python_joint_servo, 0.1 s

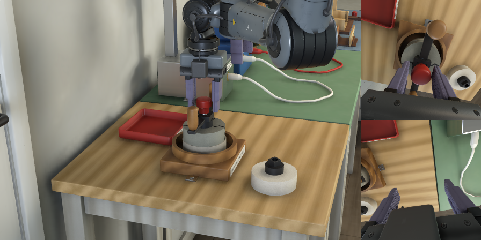R joints 44 62 -84 116 -65 -33 135, 295 -290 189, 0 0 -100, 0 -100 0, 94. L joints 3 -3 -54 86 45 -91 103, 319 -42 141, 0 0 -100, -100 -7 0, 46. Torso joints 671. Base. Camera -62 1144 647, 32 -86 -40, -94 -34 -3
right.servo_j([0.761, 1.077, -1.460, 2.016, -1.132, -0.582, 2.354])
right.gripper.move(0.094)
left.servo_j([0.057, -0.061, -0.950, 1.493, 0.793, -1.583, 1.798])
left.gripper.move(0.046)
torso.move(0.671)
base.move(0.000, 0.000, 0.000)

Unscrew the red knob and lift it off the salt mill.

left.servo_j([0.033, -0.039, -0.907, 1.531, 0.570, -1.580, 1.506])
